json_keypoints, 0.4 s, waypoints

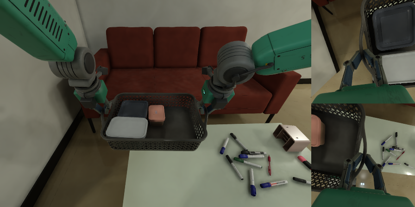R 528 -177 832, 37 1 -93, -1 -100 -1, 7. L 531 185 830, 35 -1 -93, -2 -100 0, 7. Base. Head 0 36. Camera 131 -1 1154, 81 0 -59, 0 -100 0
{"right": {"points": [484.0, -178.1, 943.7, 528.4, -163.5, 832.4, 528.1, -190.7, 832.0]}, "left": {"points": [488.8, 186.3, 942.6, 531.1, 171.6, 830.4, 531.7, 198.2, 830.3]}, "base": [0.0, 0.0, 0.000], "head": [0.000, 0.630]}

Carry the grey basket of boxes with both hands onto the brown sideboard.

{"right": {"points": [424.7, -181.3, 1011.6, 468.6, -170.8, 899.9, 468.4, -190.8, 899.8]}, "left": {"points": [427.2, 186.6, 1012.2, 469.4, 176.2, 899.8, 469.5, 196.2, 899.8]}, "base": [0.0, -0.2, 0.000]}
